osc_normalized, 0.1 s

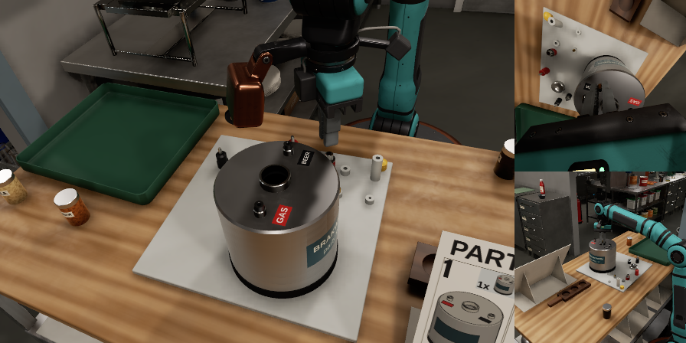R 697 86 268, 0 0 -100, 67 74 0, 8. Base. Camera 1112 295 652, -54 -47 -70, -57 82 -11

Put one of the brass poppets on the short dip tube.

[0.138, -0.040, 0.017, 0.000, 0.002, 0.178, 1.00, 0.000, 0.000, 0.000]
